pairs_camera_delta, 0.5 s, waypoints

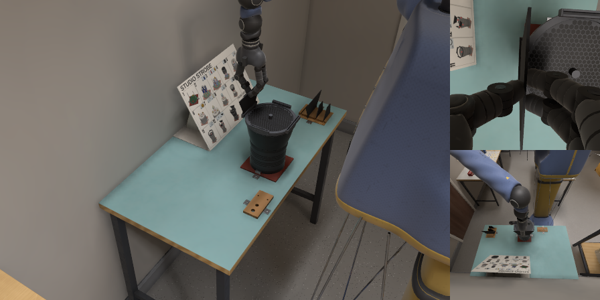R 95 -221 1787, 4 78 63, 85 31 -43, 0, tips 0 -10 175, 15 8 177, -15 9 177. Base. Camera 2070, 0 -76 -65

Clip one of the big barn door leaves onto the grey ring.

position x=-1 y=+5 z=+5 rotation rx=-0.5 ry=+0.7 rz=-0.9 thumb thumb_x=+0 thumb_y=+28 thumb_z=-16 index index_x=+0 index_y=-24 index_z=-12 middle middle_x=+0 middle_y=-22 middle_z=-11 | base forward=+0 left=+0 turn_left=+0.0
